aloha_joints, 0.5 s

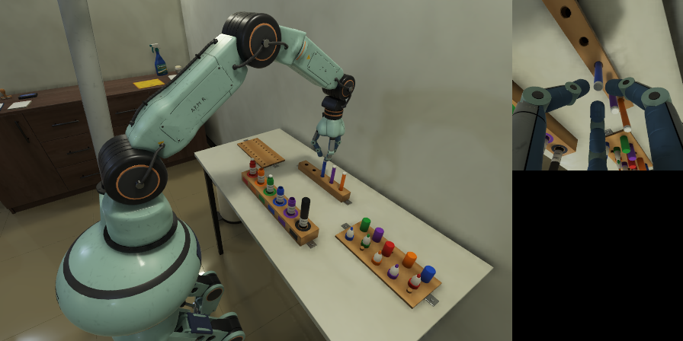R joints -4 40 74 0 58 64, 584 42 130, -1 1 -100, 50 -87 -1, 21, tips 0 -19 146, 16 9 146, -16 9 146. Torso joints 252. Base. Camera -7 -508 609, 39 72 -58, 87 -49 -2
[-0.068, 0.693, 1.285, -0.004, 1.015, 1.115, 0.15, 0.000, -0.019, 0.146, 0.016, 0.009, 0.146, -0.016, 0.009, 0.146, 0.252, 0.000, 0.000, 0.000]

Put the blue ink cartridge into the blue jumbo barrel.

[-0.069, 0.713, 1.298, -0.005, 0.980, 1.118, 0.15, 0.000, -0.019, 0.146, 0.017, 0.010, 0.147, -0.016, 0.009, 0.146, 0.252, 0.000, 0.000, 0.000]
